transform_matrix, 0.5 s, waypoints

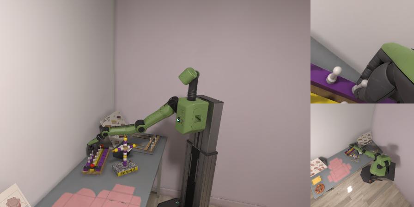R 687 -394 61, 2 0 -100, 85 -52 2, 0, tips 14 34 124, 17 53 125, 6 45 63, -10 43 56. Base. Camera 878 1064 895, -44 -86 -26, -90 44 6
matrix: 0.522 0.853 0.020 0.687 0.853 -0.522 -0.003 -0.394 0.008 0.019 -1.000 0.061; gripper: 0.000; thumb: 0.014 0.034 0.124; index: 0.017 0.053 0.125; middle: 0.006 0.045 0.063; ring: -0.010 0.043 0.056
base: 0.000 0.000 0.000

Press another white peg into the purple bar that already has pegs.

matrix: 0.530 0.848 0.001 0.684 0.848 -0.530 0.000 -0.394 0.000 0.001 -1.000 0.065; thumb: 0.014 0.033 0.124; index: 0.017 0.054 0.124; ring: -0.010 0.043 0.057
base: 0.000 0.000 0.001
